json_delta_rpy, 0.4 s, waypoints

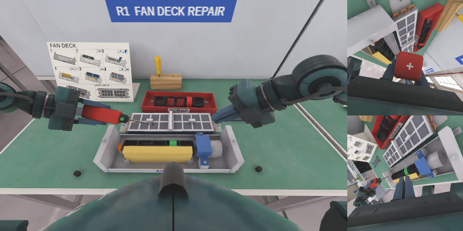R 360 -127 213, 23 59 -77, -28 -72 -64, 4. L 393 221 193, 31 -75 -58, 71 -22 67, 42. Base. Head 0 47. Camera 109 0 494, 68 0 -73, 0 -100 0

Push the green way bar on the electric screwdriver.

{"right": {"position": {"x": 0.3, "y": 2.5, "z": 0.1}, "rotation": {"roll": 0.2, "pitch": -0.6, "yaw": 1.1}, "grip": 0.06}, "left": {"position": {"x": 13.7, "y": -96.2, "z": 20.6}, "rotation": {"roll": 12.3, "pitch": -14.0, "yaw": -16.7}, "grip": 0.29}, "base": {"forward": 0.0, "left": -0.1, "turn_left": 0.0}, "head": {"pan": 0.1, "tilt": -0.1}}
